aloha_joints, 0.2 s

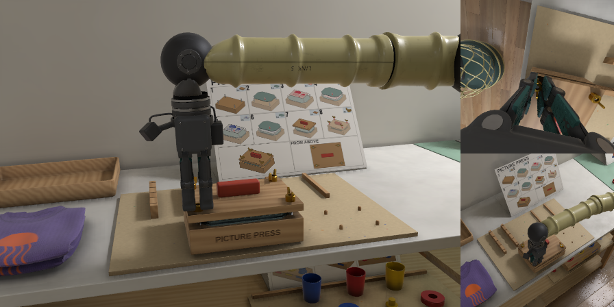R joints 88 10 93 92 88 93 2, 688 195 109, -1 0 -100, 99 -16 -1, 12. Torso joints 571. Base. Camera -13 318 376, 93 -25 -26, -26 -96 -4
[1.527, 0.171, 1.626, 1.606, 1.536, 1.624, 0.027, 0.11, 0.571, 0.000, 0.000, 0.000]

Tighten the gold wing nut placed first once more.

[1.531, 0.170, 1.624, 1.609, 1.534, 1.624, 0.457, 0.00, 0.570, 0.000, 0.000, 0.000]
